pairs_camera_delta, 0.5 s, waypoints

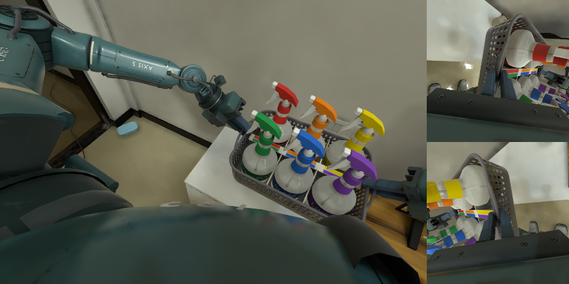R 366 103 466, -46 0 89, 61 73 31, 12. L 91 -33 570, 69 55 46, 61 -12 -78, 12. Base. Head 32 52. Camera 1192, 0 -62 -79

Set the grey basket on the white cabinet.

R: position x=+0 y=+76 z=+98 rotation rx=-0.4 ry=+0.3 rz=-0.3 grip=-11 | L: position x=+0 y=+75 z=+97 rotation rx=+0.4 ry=-0.3 rz=+0.2 grip=-11 | head pan=-0.1 tilt=+0.0
